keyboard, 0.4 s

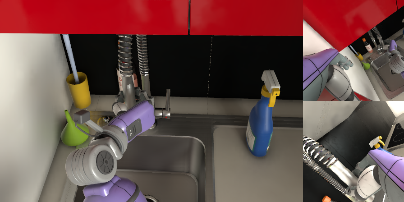R -79 562 607, -23 23 95, 97 -2 24, 10, tips 16 33 124, 21 56 125, 4 59 125, -13 62 122. L -307 295 313, 0 100 0, -9 0 -100, 96, tips 15 12 123, 21 -106 124, 4 -106 125, -13 -107 122. Camera 884, -4 69 72, 100 5 0

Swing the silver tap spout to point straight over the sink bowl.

R> d1 f16 s2 z6 thumb 1 -7 1 index 1 6 0 middle 0 5 1 ring 0 6 0
